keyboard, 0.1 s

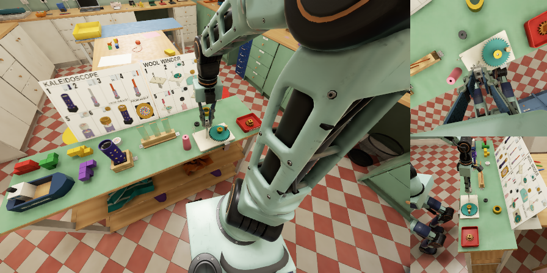R 8 438 423, 0 100 0, 98 0 21, 19. Camera 1352, 0 80 60, 100 0 0

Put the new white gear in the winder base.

> f8 x9
